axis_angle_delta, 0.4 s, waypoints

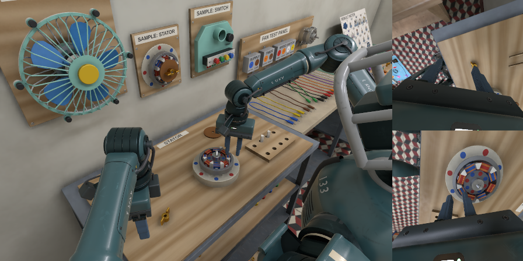R 427 -39 103, 0 0 -100, 87 50 0, 23. L 371 329 158, 0 0 -100, 87 -50 0, 70. Base. Camera 39 463 642, 60 -54 -59, -67 -74 -1

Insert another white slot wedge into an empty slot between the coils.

right position: 0.8 -9.0 0.1; rotation: 0.01 0.00 1.00 28.0
left position: 0.0 -0.1 0.0; rotation: -0.25 0.82 -0.51 0.4; gripper: 6.9
base: -0.1 0.0 0.0
